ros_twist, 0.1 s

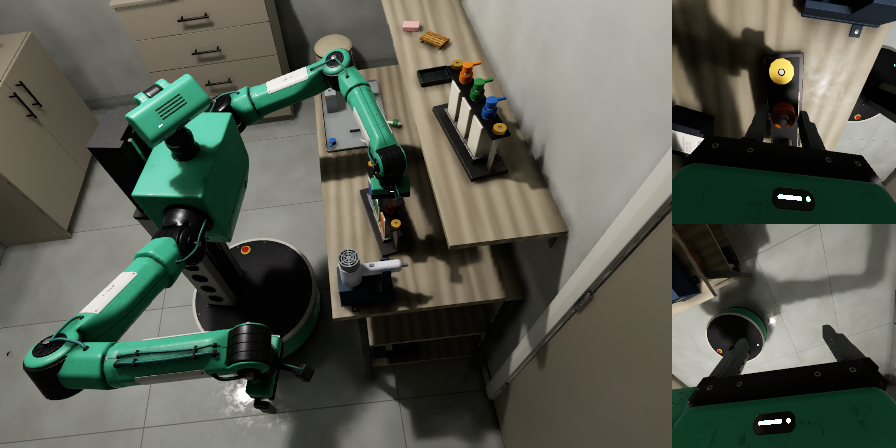R 403 -565 330, 0 0 -100, 0 -100 0, 110. L 618 15 172, -1 0 -100, -99 -13 1, 43. Base. Camera 650 -773 1250, -15 55 -82, 99 11 -10

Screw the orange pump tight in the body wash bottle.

right_twist: {linear: {x: 0.000, y: 0.000, z: 0.000}, angular: {x: 0.00, y: 0.00, z: 0.00}}
right_gripper: {position: 0.110}
left_twist: {linear: {x: -0.003, y: -0.001, z: 0.001}, angular: {x: 0.01, y: 0.00, z: 0.03}}
left_gripper: {position: 0.029}
cmd_vel: {linear: {x: 0.000, y: 0.000}, angular: {z: 0.00}}
